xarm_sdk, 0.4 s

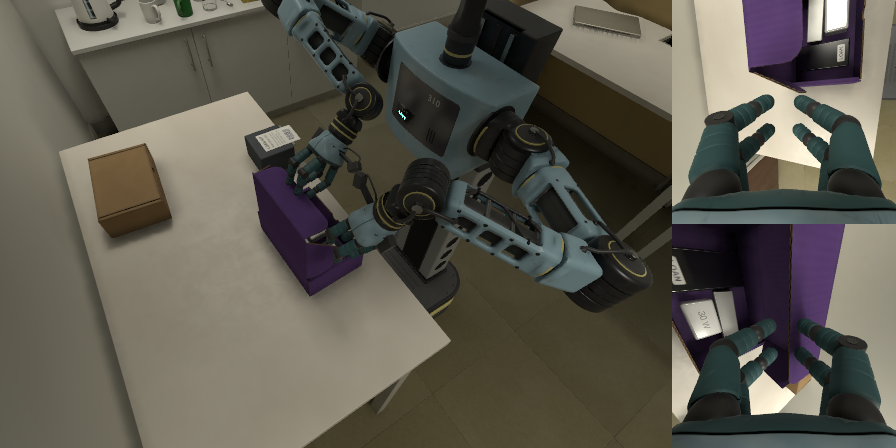R 437 1 1015, 71 4 -70, 70 4 72, 21, tips 19 -16 131, 19 21 131, -19 20 131, -19 -16 131. L 453 193 1037, 35 -35 -87, -93 1 -37, 20, tips 18 18 131, 19 -18 131, -19 -18 131, -19 18 131. Base. Camera 680 494 1618, -34 -49 -80, -85 53 3
right.set_servo_cartesian([437.0, 1.3, 1014.7, 134.3, -0.1, 93.2])
right.set_gripper_position(158)
right.move_thumb(18.7, -15.5, 131.1)
right.move_index(18.6, 21.5, 131.3)
right.move_middle(-18.6, 20.0, 131.1)
right.move_ring(-18.6, -15.7, 131.1)
left.set_servo_cartesian([452.6, 192.6, 1036.7, -156.7, -18.4, -98.6])
left.set_gripper_position(149)
left.move_thumb(18.4, 17.9, 131.1)
left.move_index(18.6, -17.8, 131.2)
left.move_middle(-18.6, -18.3, 131.0)
left.move_ring(-18.6, 18.2, 131.4)
base.move(0.0, 0.0, 0.0)

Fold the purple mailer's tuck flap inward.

right.set_servo_cartesian([479.6, 3.1, 983.1, 131.3, 0.1, 93.2])
right.set_gripper_position(142)
right.move_thumb(18.7, -16.1, 130.5)
right.move_index(18.6, 18.5, 131.1)
right.move_middle(-18.6, 16.3, 131.3)
right.move_ring(-18.6, -16.3, 130.5)
left.set_servo_cartesian([453.3, 192.5, 1036.3, -156.8, -18.4, -98.6])
left.set_gripper_position(148)
left.move_thumb(18.4, 18.1, 130.9)
left.move_index(18.6, -17.8, 131.3)
left.move_middle(-18.6, -18.4, 130.9)
left.move_ring(-18.6, 18.3, 131.4)
base.move(0.0, 0.1, 0.0)
